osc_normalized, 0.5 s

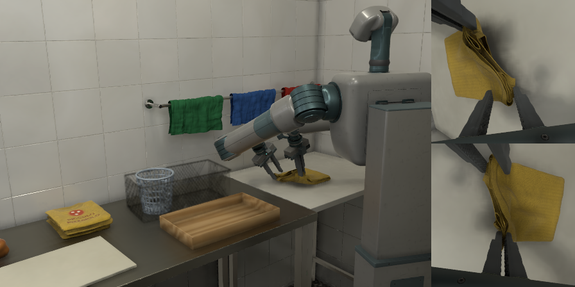R 613 31 75, 21 -28 -94, 39 -85 34, 6. L 728 116 42, 20 -55 -81, -34 74 -58, 42. Base. Camera -1235 810 710, 95 -18 -24, -20 -98 -2

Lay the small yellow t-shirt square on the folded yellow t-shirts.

[0.000, 0.000, 0.000, 0.000, 0.000, 0.000, 0.91, -0.047, 0.103, 0.019, -0.118, -0.052, -0.001, 0.14, 0.000, 0.000, 0.000]
